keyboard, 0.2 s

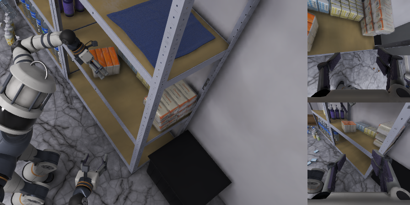R -66 1178 419, 17 40 90, 98 -14 -13, 71. L -90 1123 847, 63 76 -18, 42 -53 -74, 97. Camera 1377, 13 84 52, 99 -16 0

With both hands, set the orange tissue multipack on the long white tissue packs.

R> f22 w45 k1 e2 j2 x40 L> a20 f36 w42 k8 q12 j2
